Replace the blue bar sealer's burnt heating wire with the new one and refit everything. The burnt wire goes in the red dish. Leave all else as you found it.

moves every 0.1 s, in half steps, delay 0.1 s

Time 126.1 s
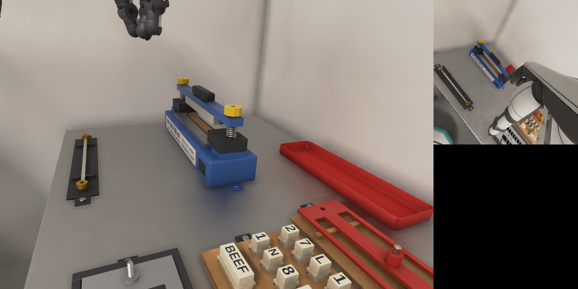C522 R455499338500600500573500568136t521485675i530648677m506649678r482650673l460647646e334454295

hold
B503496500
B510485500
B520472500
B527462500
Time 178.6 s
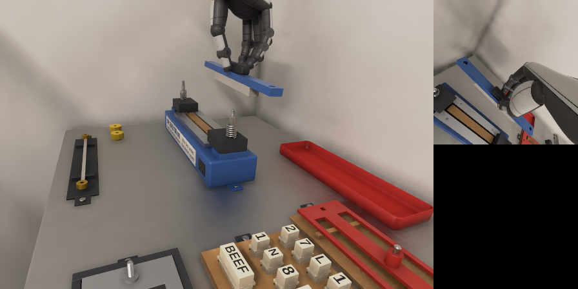C522 R511518416505599486586503552016t523547676i530585678m506582678r482579672l461582655e415483327

R519588506
R502598498r500499500
R496600498
R496588498
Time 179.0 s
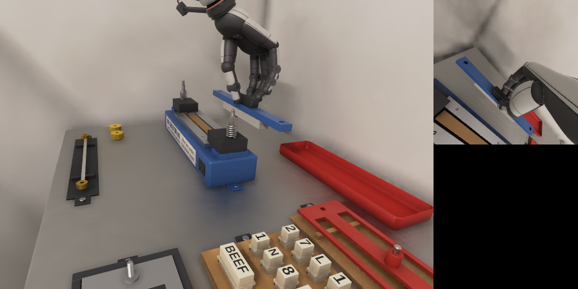C522 R516538418506598484585503552016t523547676i530585678m506582678r482579672l461582655e418486330

R496570498
R496546498500500498500
R496530498
R496512498
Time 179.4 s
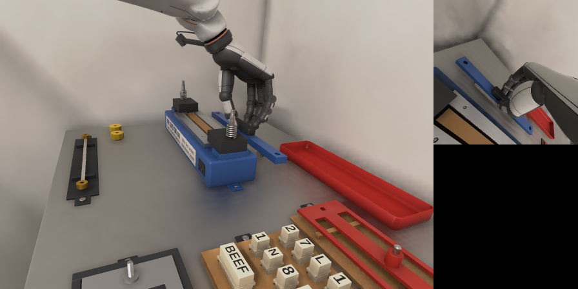C522 R515553418507598484585503552016t522547676i530585678m506582678r482580672l461582655e417485329

R498500498
hold
hold
R500496498t500529489r500498499
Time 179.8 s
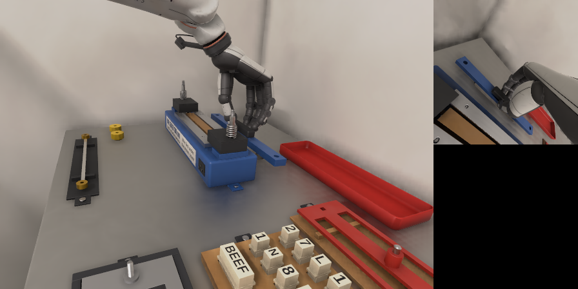C522 R515554418507598484585502552016t522547676i530585678m506582678r482579672l461582655e417485329

hold
hold
hold
hold
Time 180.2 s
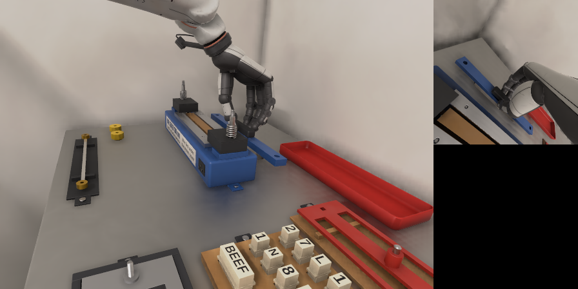C522 R515554418507598484585503552016t522547676i530585678m506582678r482580672l461582655e417485329

hold
hold
hold
hold
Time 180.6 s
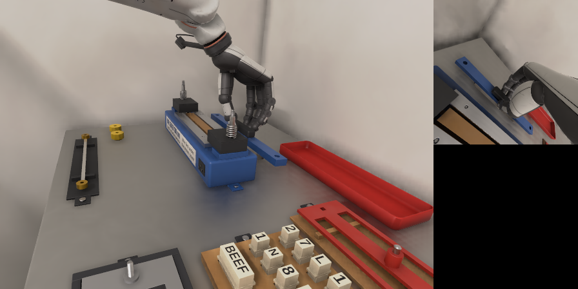C522 R515554418507598484585503552016t522547676i530585678m506583678r482580672l461582655e417485329

R498498498t500515495i500492497m500496498r500499500
Rt501500500i500499500m500499500r500499500
Rt500499500i500501500m500501500r500501500l500501500
R500498498t500499500i500502500m500502500r500502500l500502500
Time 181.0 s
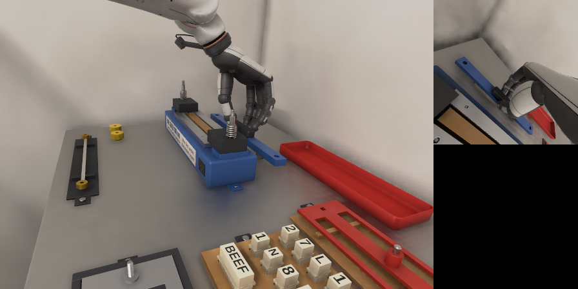C522 R515554418507598484585502552018t522544677i530586678m506583678r482579672l461582655e417485329

Rt500500499i500503500m500503500r500503500l500503500
Rt500499500i500503500m500503500r500504500l500504500
Rt499493500i500507500m500510500r500513500l500511500
Rt499487500i500512500m500514500r500518500l499516500
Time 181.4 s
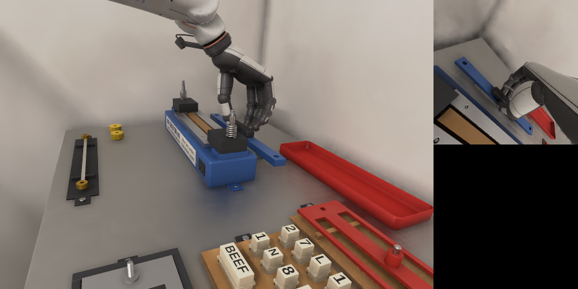C522 R515554418507598484585503552024t522542677i530589678m506586678r482584672l461586655e417485329

Rt499481499i500516500m500518500r500519500l500515500
Rt500482500i500517500m500517500r501517500l500518500
Rt500491500m500512500r500512500l500515500
Rr500507500
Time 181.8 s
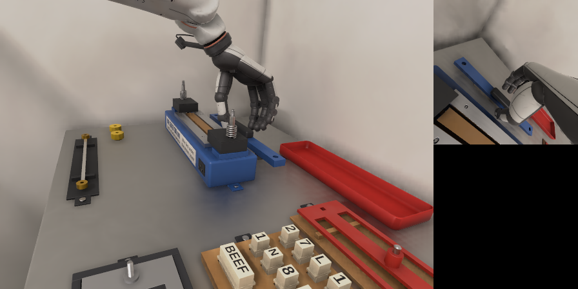C522 R515554418507598484585503552065t521521676i530608678m506608678r482607672l461608656e417485329

Rt500501500
hold
R498486498
R498468498
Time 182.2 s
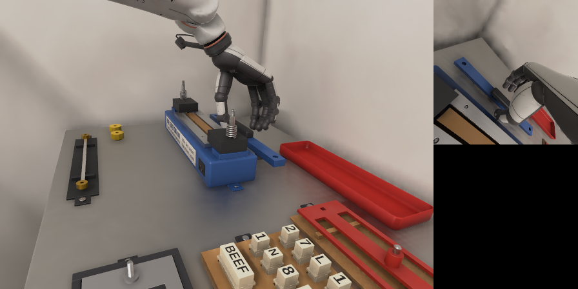C522 R515554418507598484585503552069t521521676i530611678m506611678r482612672l461614655e417485329

R487448509504502500500
R467440525506504503500
R448438541510506503500
R437444550512506503500
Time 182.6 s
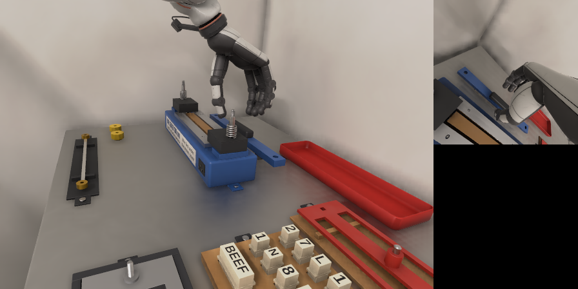C522 R511543422505599487586502550068t521521676i530611678m506611678r482612672l461614655e415484329

R430450555512508505500
R430452555514508505500
R424458551512508505500
R418464540510506505500
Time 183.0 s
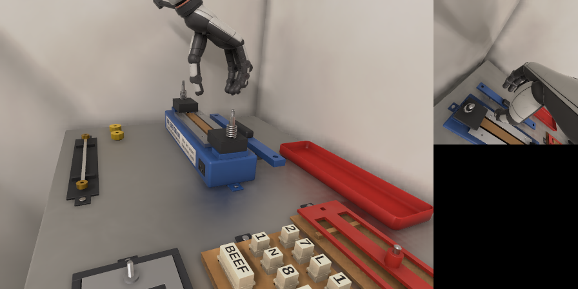C522 R495533435502600496589500545068t521521676i530611678m506611678r482612672l461614655e411484331

R413484529
R418512514504500502500
R441540504
R472562497
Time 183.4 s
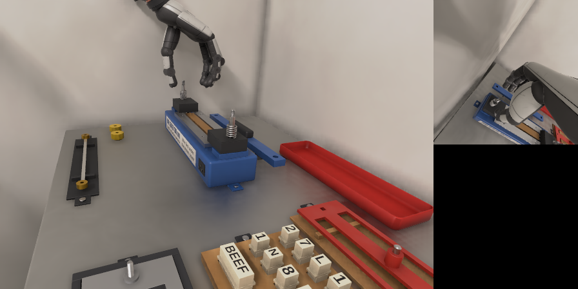C522 R478532441500600500590499543068t521521676i530611678m506611678r482612672l461614655e404481330

R494566495
R500548496
R500524496
hold
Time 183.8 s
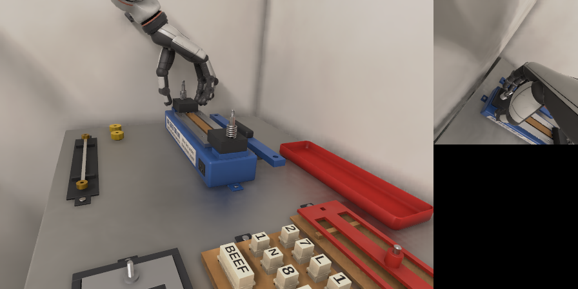C522 R476544441500600500590500543068t521521676i530611678m506611678r482612672l461614655e402480328

hold
R500498498
hold
hold
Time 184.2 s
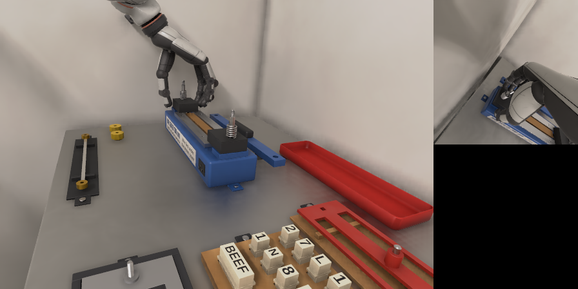C522 R476545441500600500590500543068t521521676i530611678m506611678r482612672l461614655e402480328

hold
hold
Rt500506500i500494500m500494500r500495500l500497500
hold
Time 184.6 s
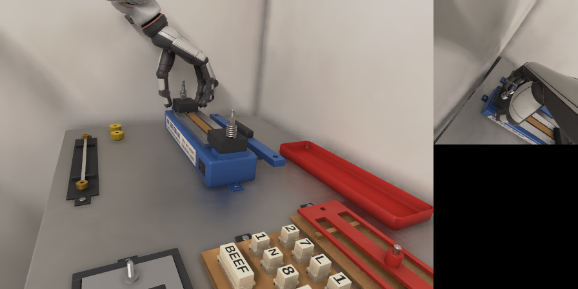C522 R476545441500600500590500543068t521522676i530611678m506611678r482611672l461614655e402480328

Ri500494500m500494500r500495500l500497500
Rt500504500i500494500m500494500r500495500l500497500
Rt500504500i500494500m500494500r500495500l500497500
Ri500494500m500494500r500495500l500496500
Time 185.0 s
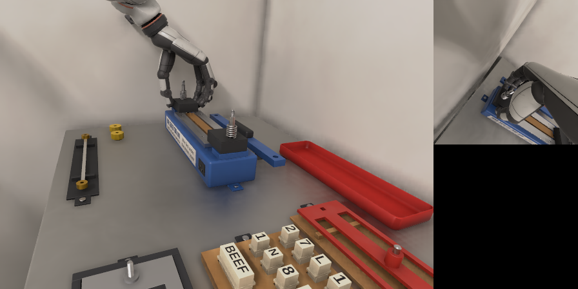C522 R476545441500600500590500543053t521528677i530603678m506603678r482604672l461610655e402480328

Rt500499500i500498500m500499500r500495500l500496500
Rt500506499i500495499m500498499r500494500l500491500
Rt501513498i500492498m500497498l500491500
Rt501518496i500490497m500495498r500498500
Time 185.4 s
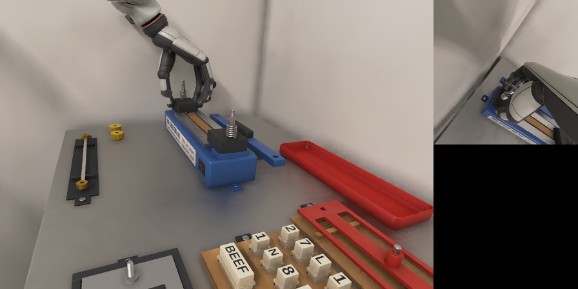C522 R476545441500600500590500543051t522529677i530601679m506601678r482599673l461602655e402480328

Rt501517497r500498499
Rt500518497i499489498m500495499l500498500
Rt500517497
hold
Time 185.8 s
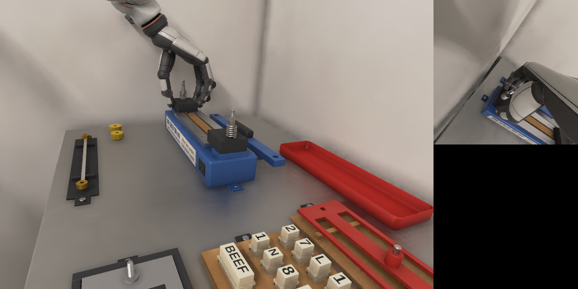C522 R476545441500600500590500543049t522530676i530601678m505600678r482598672l461598655e402480328

Rr501498500
hold
hold
hold
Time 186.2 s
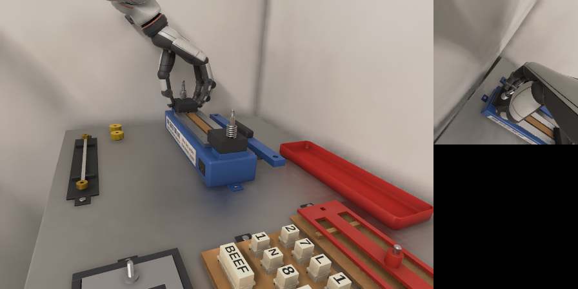C522 R476545441500600500590500543049t522530676i529601678m505600678r482599673l461597655e402480328

hold
hold
R500490498
R500478498
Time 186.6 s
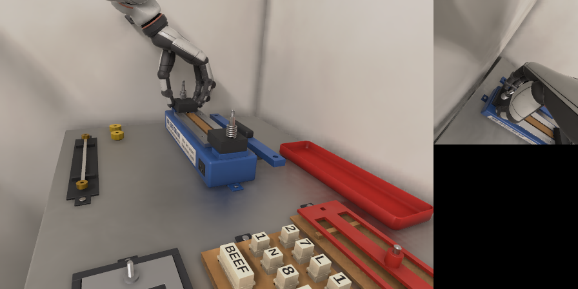C522 R476545441500600500590500543049t522530676i529601678m505600678r482599673l461597655e402480328

R500464496
R500450496
R500438496
R500428498
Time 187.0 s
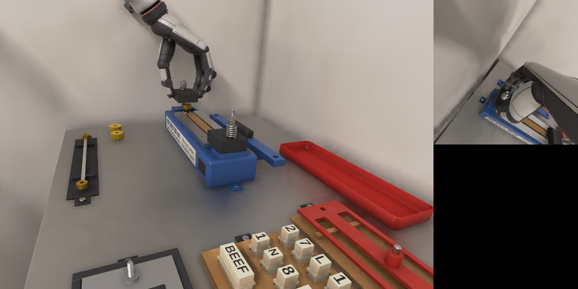C522 R476537441500600501590500543049t522530676i529601678m505600678r482599673l461597655e402480328

R500432498
R500444498
R500466498
R500486498
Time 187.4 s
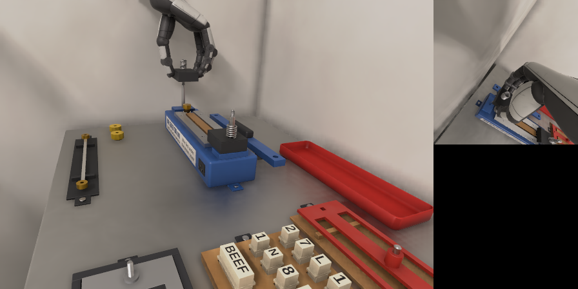C522 R476524441500600501590500543049t522530676i529601678m505600678r482599673l461597655e403481330

hold
hold
hold
hold
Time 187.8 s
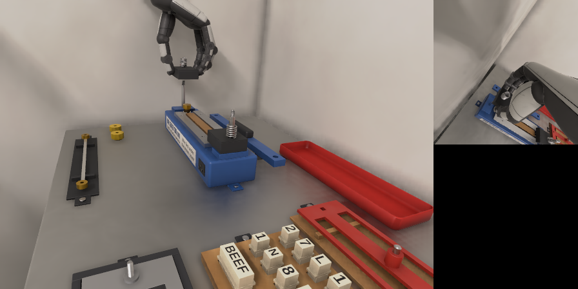C522 R476523441500600500590500543049t522530676i529601678m505600678r482599673l461597655e404481331

Rt499517497i500489498r500497499
hold
hold
R512498477
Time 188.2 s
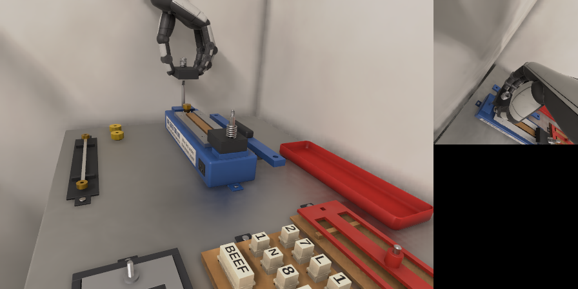C522 R476523441500600500590500543049t521530677i530600678m505600678r482598672l461597655e404481331

R527498454
R543496432
R552498423500500500500
R557498415
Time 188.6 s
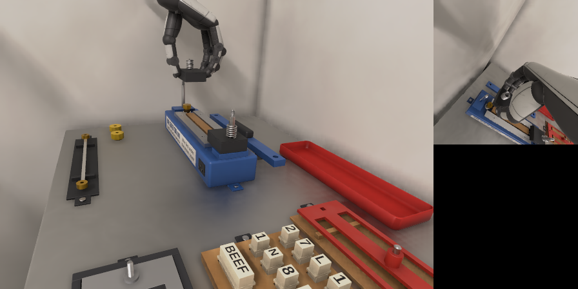C522 R483523430500600500590500543049t521530677i530600678m505600678r482598672l461597655e403479325

R557498413
R559498410
R559498412
R557498413
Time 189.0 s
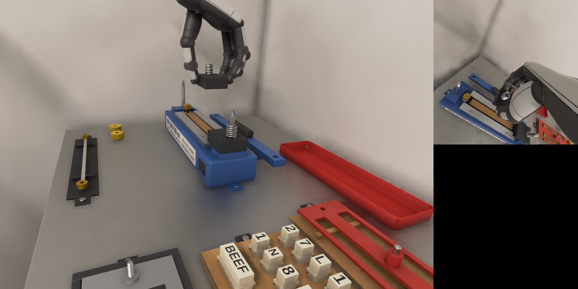C522 R496523412500600501590500544049t521530677i530600678m505600678r482598672l461597655e403475315

R557498411498500498500
R557498411
R557500411
R559498412500500500500
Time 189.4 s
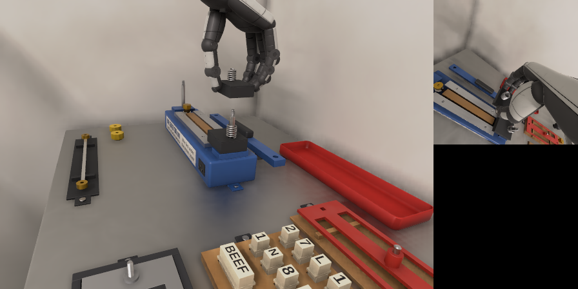C522 R508524393500600500590500544049t521530677i530600678m505600678r482598672l461597655e402474308

R559500412
R557498413
R555502413498498498500
R552516419
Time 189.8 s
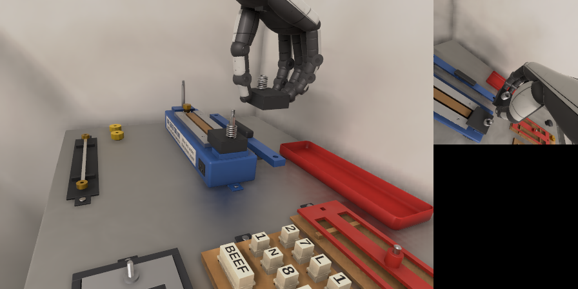C522 R521524374500600501590500544049t521530677i530600678m505600678r482598672l461597655e404474304

R547538428
R529566455
R510588479
R500600496
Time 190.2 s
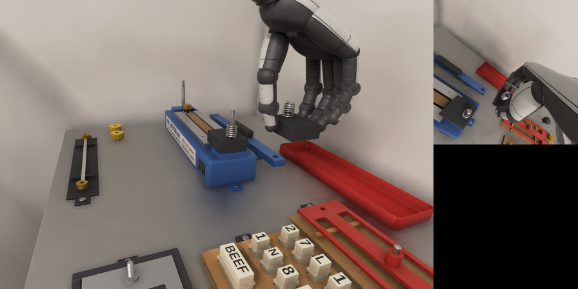C522 R530535361500600500589500545049t521530677i530600678m505600678r482598672l461597655e407474302

R498600500
R496586500
R496568500
R496548500
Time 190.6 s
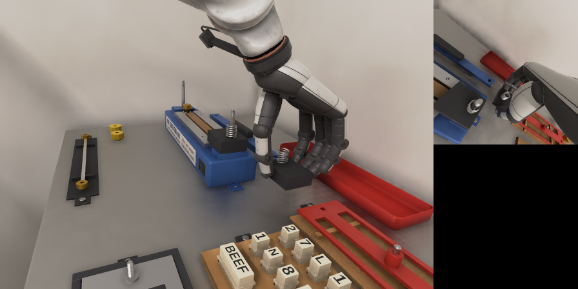C522 R530555361500600500589500545049t521530677i530600678m505600678r482598672l461597655e408474302

R498530500
R498512500
hold
hold
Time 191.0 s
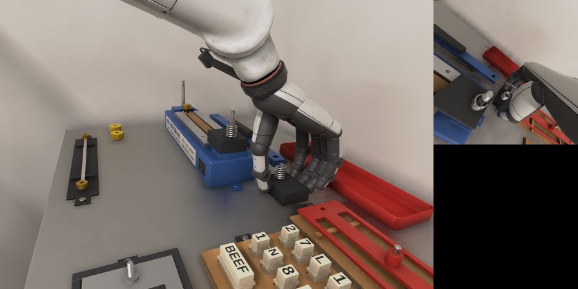C522 R530561361501600500589500545049t521530677i530600678m505600678r482598672l461597655e409475303

hold
hold
hold
hold
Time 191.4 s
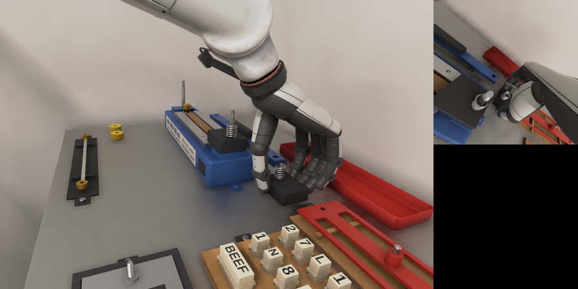C522 R530561361500600500589500545049t521530677i530600678m505600678r482598672l461597655e409475303

R500500500
hold
hold
R498500500
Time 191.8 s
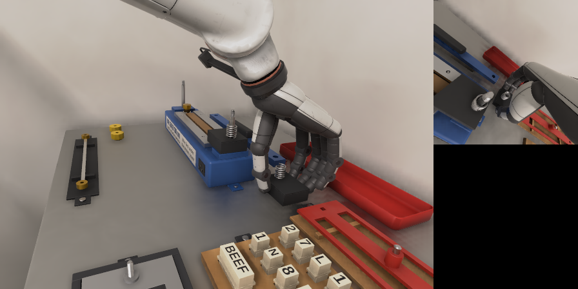C522 R530561361500600500589500545049t521530677i530600678m505600678r482598672l461597655e409475303

hold
Rt500509499i500495499m500498500r500499500
Rt501500500i500499500m500499500r500499500
Rt500499500i500501500m500501500r500501500l500501500
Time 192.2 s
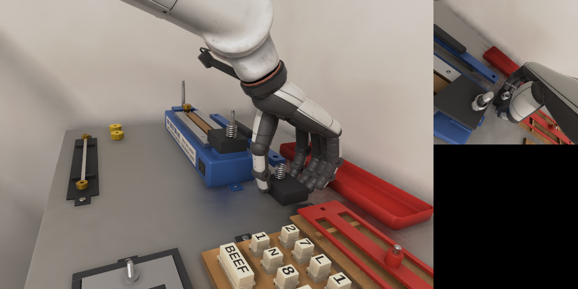C522 R530561361500600500589500545049t521529677i530600678m505600678r482599673l461597655e409475303

Rt500499500i500502500m500502500r500502500l500502500
Rt500499500i500503500m500503500r500503500l500503500
Rt500498500i500503500m500503500r500503500l500504500
Rt500493500i500508500m500509500r500510500l500512500
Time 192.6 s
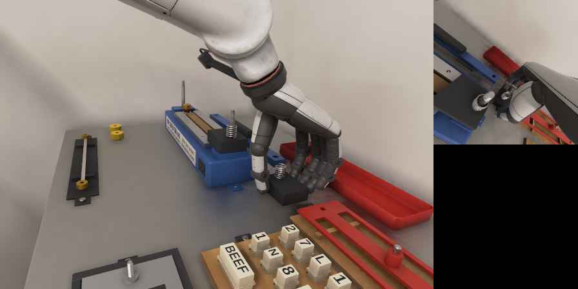C522 R530562361500600500589500545054t521527677i530603678m505603678r482601673l461599655e409475303

Rt500494500i500508500r500510500l500515500
Rt500496500i500505500
hold
hold
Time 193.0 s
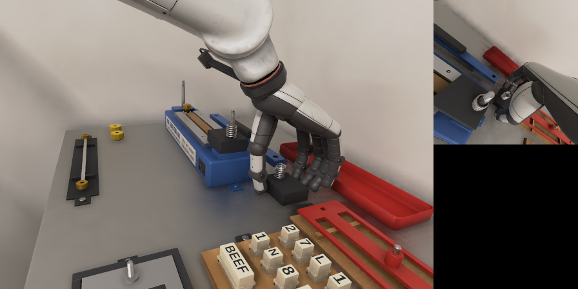C522 R530562361501600500589500545068t521522677i530611678m505611678r482611673l461614656e409475303

hold
R498486498
R498464498
R498440500
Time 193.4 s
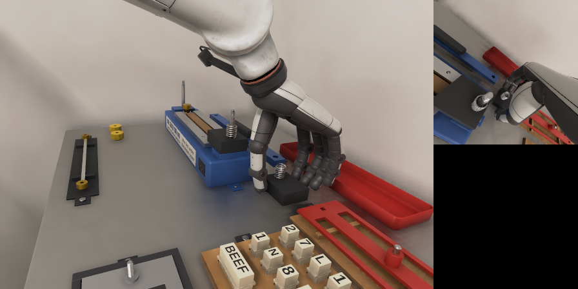C522 R530560361501600500589499545068t521521677i530611678m505611678r482611673l461615655e409475303

R500424502
R501412506500502500500
R501406512
R492404517500502502500
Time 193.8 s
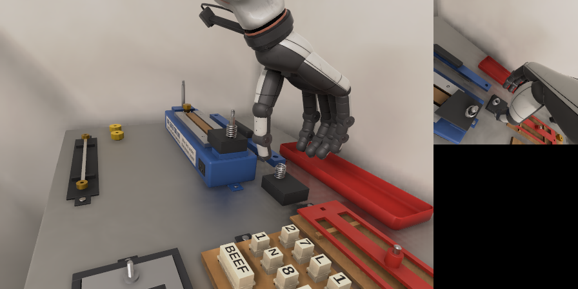C522 R530543362501600500590499544068t521521677i530611678m505611678r482611673l461615655e407474302

R477412524500502502500
R453432529
R424462533
R408486533
